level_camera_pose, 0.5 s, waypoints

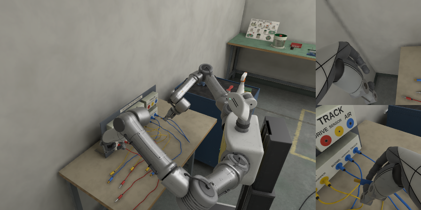R 55 1008 1366, -60 79 -8, 21 26 94, 2, tips 18 38 122, 19 63 124, 7 49 67, -11 46 60. L -183 709 745, -1 98 18, 100 0 5, 10, tips 17 -32 122, 18 -70 124, 7 -47 80, -11 -43 71. Base. Camera 1171, 0 54 84, 100 -1 0
R514752591440579492521526594002t500500500i500500500m500500500r500500500 L454677436499598518600500505010t500500500i500500500m500500500r500500500 B500500500

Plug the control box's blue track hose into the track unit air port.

R513743621439579506550533580000t500509497i501491496r500500501 L454677436499598517600500505010r500500501
